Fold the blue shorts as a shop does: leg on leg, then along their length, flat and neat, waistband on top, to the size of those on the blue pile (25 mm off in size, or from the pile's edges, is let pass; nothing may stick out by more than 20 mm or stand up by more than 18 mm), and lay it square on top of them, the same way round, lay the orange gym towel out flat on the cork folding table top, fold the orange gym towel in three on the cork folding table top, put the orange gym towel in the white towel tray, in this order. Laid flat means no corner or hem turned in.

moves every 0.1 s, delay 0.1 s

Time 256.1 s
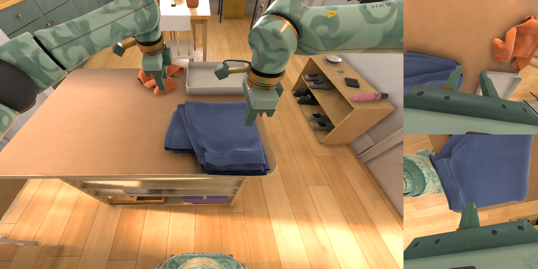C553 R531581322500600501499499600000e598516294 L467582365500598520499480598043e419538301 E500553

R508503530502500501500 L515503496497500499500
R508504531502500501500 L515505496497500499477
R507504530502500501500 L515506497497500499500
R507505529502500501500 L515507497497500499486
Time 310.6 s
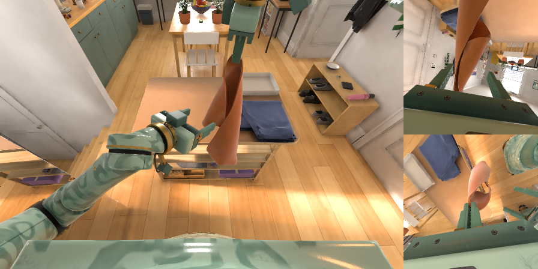C553 R521549348500597522473522406004e584512303 L500582326555539574420499560078e413601264 E500553

R500486505501509502500 L502485507503496498500
R500487505501509502500 L502485507503496498500
R500489505501509502500 L502485507503497498500
R500490505501509502500 L502485507503497498495
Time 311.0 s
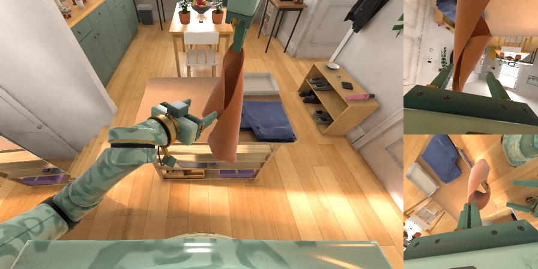C553 R521544350500597524460522411004e582509303 L501575329552534578417500556075e418602267 E500553

R500492505501509502500 L502486508503497498500
R500494505501508502500 L503487509503497498500
R500495506501507502500 L503487509503497498500
R500494507501508502500 L502487509503496498496
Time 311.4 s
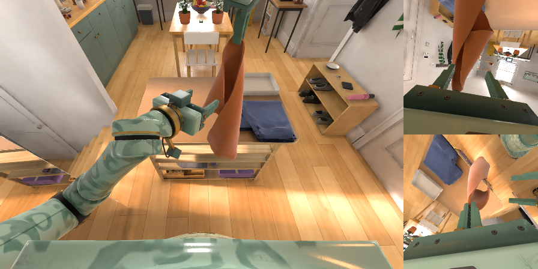C553 R521541353500597525448521417004e581508303 L502570333550529582414500552070e423601270 E500553

R500494507501508502500 L503488509503497498500
R500495508501507502500 L503488510503497498500
R500496509501507502500 L503488510503497498500
R500496510501507502500 L503488511504497499496
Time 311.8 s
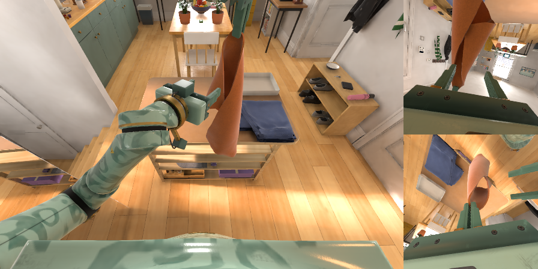C553 R521539356500597525438520424004e579508303 L503564338546524586412500548066e427601273 E500553

R500496510501507501500 L504488511504497499500e507494509
R500496511501508501500 L504489512503497498500
R500496512501508502500 L504489512503497498500
R500497513501507502500 L504490513503497498495
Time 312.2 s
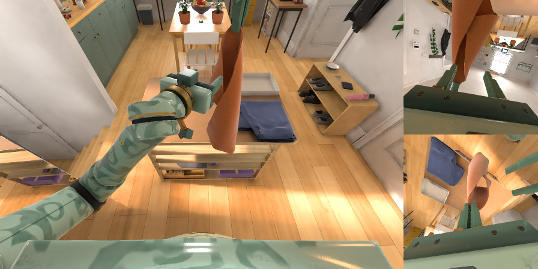C553 R521537361501596526429519432004e575507303 L505560343543518589410500543062e431599276 E500553

R500497513501507502500 L505490513503497498500
R500498513501507502500 L505490513503497499500
R500498513501507502500 L504491512503497499500
R500499511501506502500 L504492511503497499500
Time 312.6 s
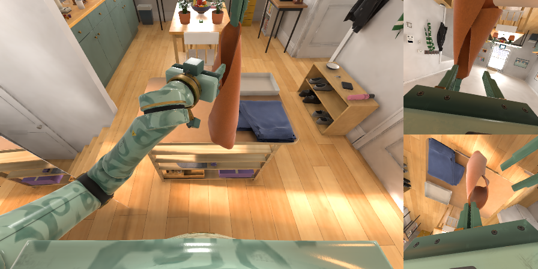C553 R521537367500596527422517440004e570507304 L507555349539513591408499539057e435597280 E500553

R500499508501504501500 L503494508
R500499505501502500500 L502496505501499499497
R500499502501501500500
hold
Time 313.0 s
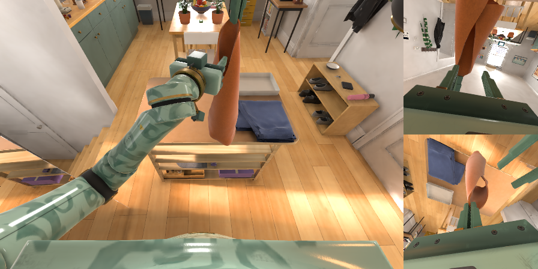C553 R521536371501596528419516444004e567508305 L508554353537511592407500537054e438595281 E500553

hold
hold
hold
hold
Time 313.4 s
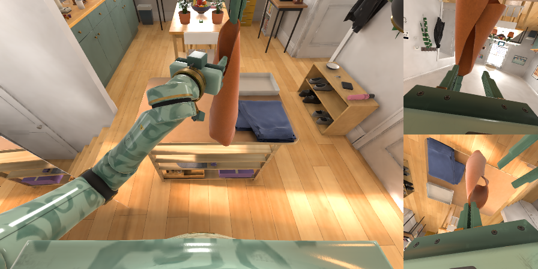C553 R521536371500596528418517444004e567508305 L508553353537511592407500537054e438595281 E500553

hold
hold
hold
hold
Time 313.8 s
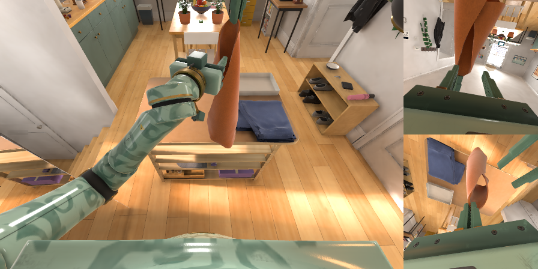C553 R521536371500596528418517444004e567508305 L508554353537511592407500537054e438595282 E500553

hold
hold
hold
hold
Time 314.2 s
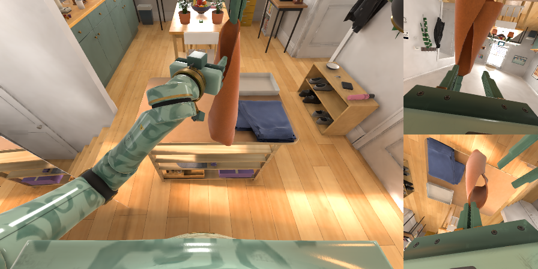C553 R521536371500596528418517444004e567508305 L508554353536511592407500537054e438595282 E500553

hold
hold
hold
hold
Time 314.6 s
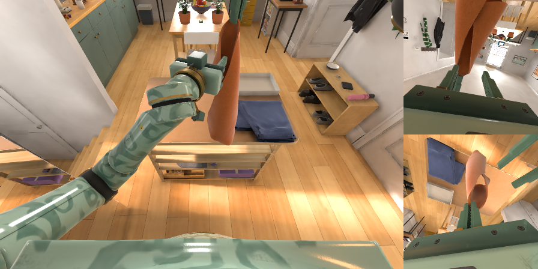C553 R521536371500596528418517444004e567508305 L508554353536511592407500537054e438595282 E500553

hold
hold
hold
hold
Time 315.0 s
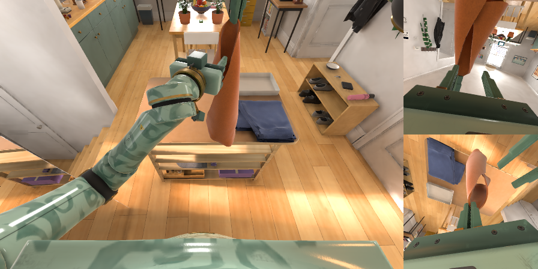C553 R521536371500596528418517444004e567508305 L508554353536511592407500537054e438595282 E500553

hold
hold
hold
hold
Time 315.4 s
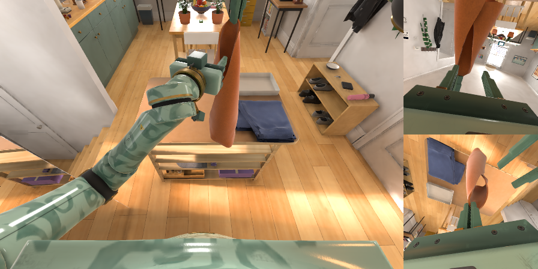C553 R521536371500596528418517444004e567508305 L508554353536511592407500537054e438595282 E500553

hold
hold
hold
hold
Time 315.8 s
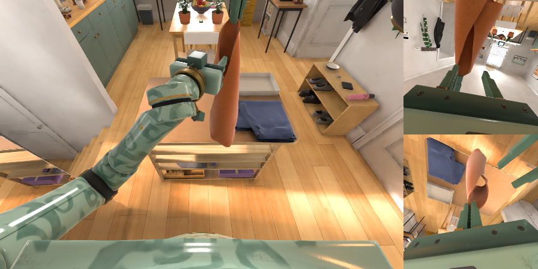C553 R521536371500596528418517444004e567508305 L508554353536511592407500537054e438595282 E500553

hold
hold
hold
hold
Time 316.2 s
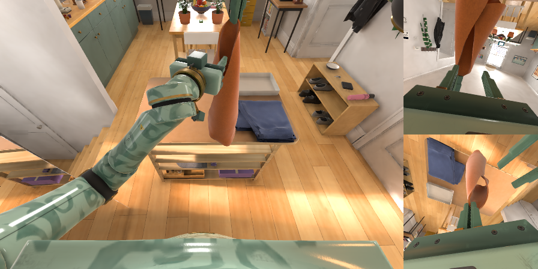C553 R521536371500596528418517444004e567508305 L508554353536511592407500537054e438595282 E500553

hold
hold
hold
hold
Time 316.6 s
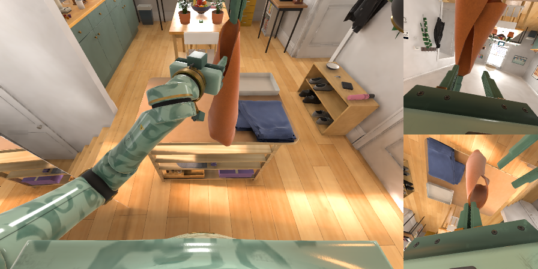C553 R521536371500596528418517444004e567508305 L508554353536511592407500537054e438595282 E500553

hold
hold
hold
hold
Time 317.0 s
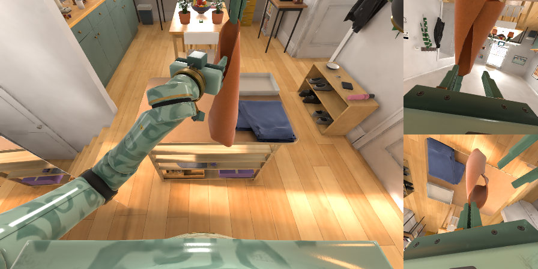C553 R521536371500596528418517444004e567508305 L508554353536511592407500537054e438595282 E500553

hold
hold
hold
hold
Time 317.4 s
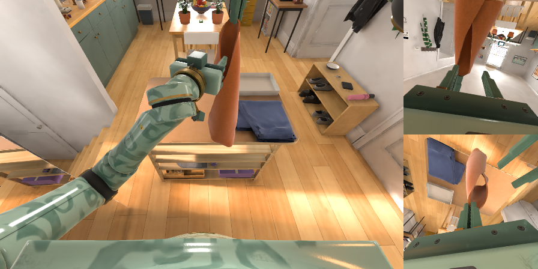C553 R521536371500596528418517444004e567508305 L508554353536511592407500537054e438595282 E500553

hold
hold
hold
hold
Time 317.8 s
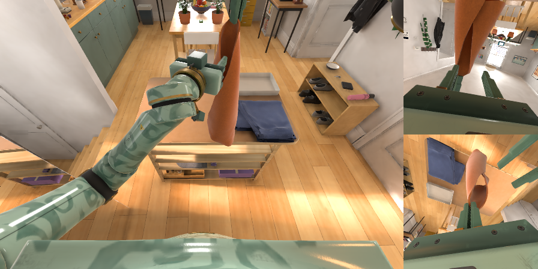C553 R521536371500596528418517444004e567508305 L508554353536511592407500537054e438595282 E500553

hold
hold
hold
hold
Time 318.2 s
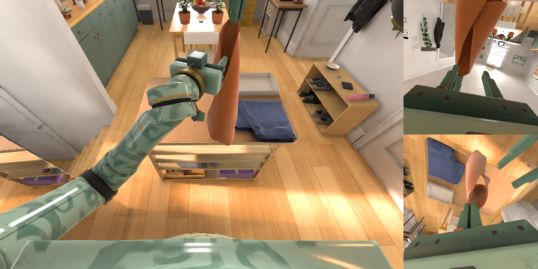C553 R521536371500596528418517444004e567508305 L508554353536511592407500537054e438595282 E500553

hold
hold
L501500502500500500497
L501500506
L502500510500500500495
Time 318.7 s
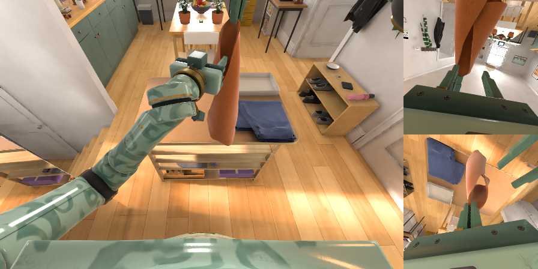C553 R521536371500596528418517444004e567508305 L508554353536511592407500537051e438595282 E500553

L504501512500500500487
L505501513e498493507
L505501514
L505501515
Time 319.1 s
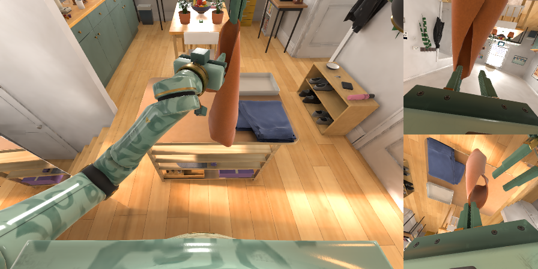C553 R521537371500596528418517444004e567508305 L509554359536511593407500536038e438593284 E500553

L506501515
L506501515
L506501515
L506501514
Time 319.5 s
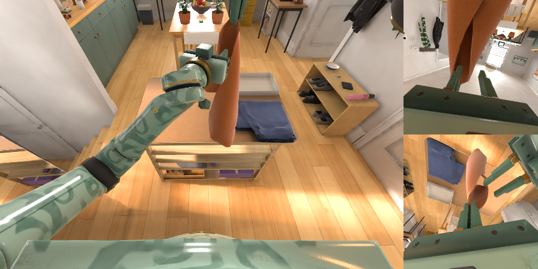C553 R521537371500596528418517445004e567508305 L512555366536511593407500536038e439590287 E500553

L507502513500501500490
L506503510
L505505508500500500497
R500499499 L503505505
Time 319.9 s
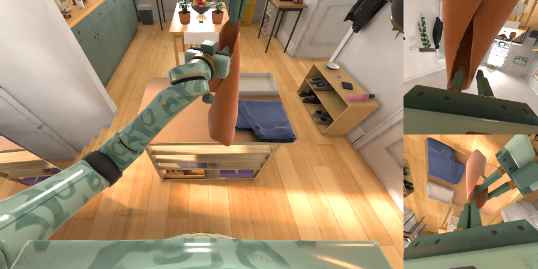C553 R521537371500596528418517445004e567508305 L514556372537511592407500537028e441588289 E500553

L502504503
hold
hold
hold
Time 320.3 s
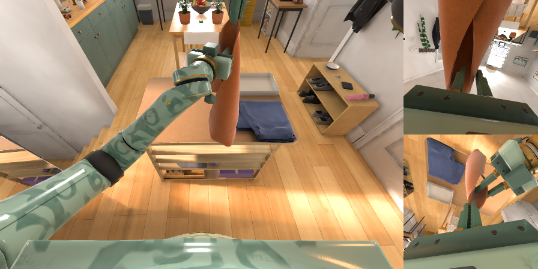C553 R521537371500596528418517444004e567508305 L515558374537511592407500537025e442587290 E500553

hold
hold
hold
L500499499
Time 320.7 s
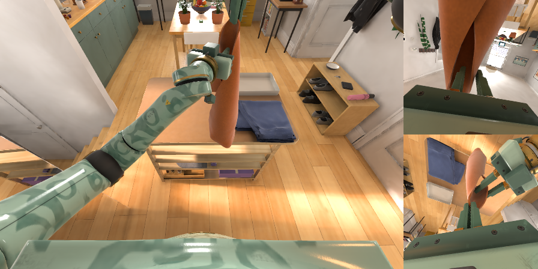C553 R521537371500596528418517444004e567508305 L515558374537511592407500537025e442587290 E500553

hold
hold
hold
hold
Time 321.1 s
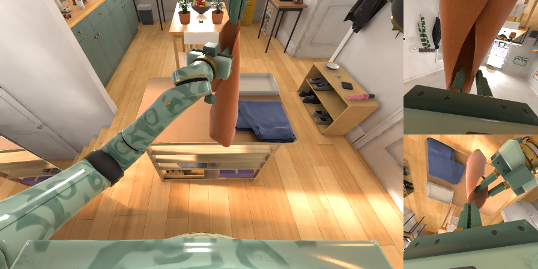C553 R521537371500596528418517444004e567508305 L515558374537511592407500537025e442587290 E500553

hold
hold
hold
hold
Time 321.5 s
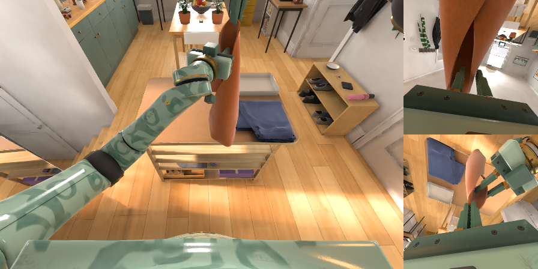C553 R521537371500596528418517444004e567508305 L515558374537511592407500537025e442587290 E500553

hold
hold
hold
hold
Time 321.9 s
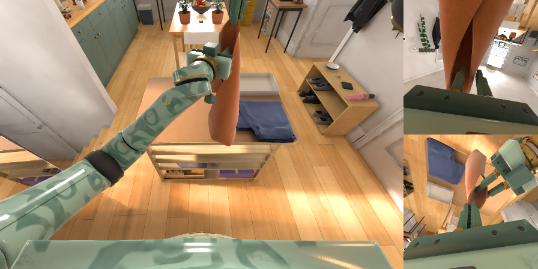C553 R521537371500596528418517444004e567508305 L515558374537511592407500537025e442587289 E500553

hold
hold
hold
hold
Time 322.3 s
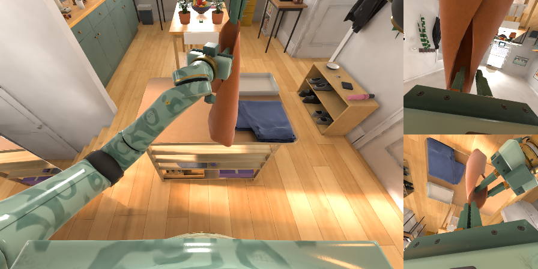C553 R521537371500596528418517444004e567508305 L515558374537511592407500537025e442587290 E500553

L500502500
L499505500
L499508500
L499510500
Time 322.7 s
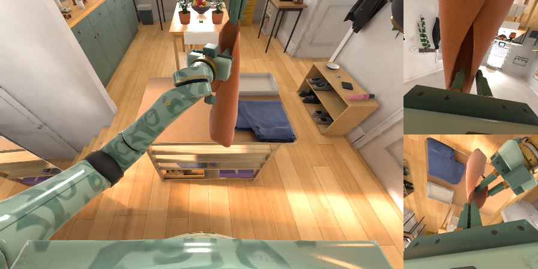C553 R521537371500596528418517444004e567508305 L515559374537511592407500537025e442588289 E500553

L498512501
L498513501
L499513501e495503498
L499513501
